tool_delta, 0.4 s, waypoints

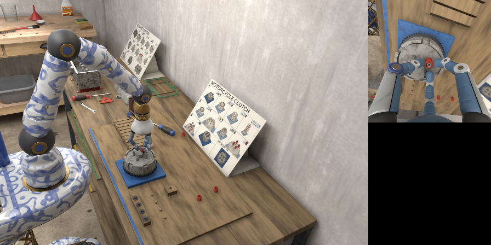R -116 798 991, 1 100 0, 97 -1 23, 25, tips 0 -21 147, 17 10 147, -17 10 146. Base. Camera 919, 4 56 83, 100 -7 0

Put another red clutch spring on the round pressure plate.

R444547479500500500525t500489500i511506500m489506500 B500500500
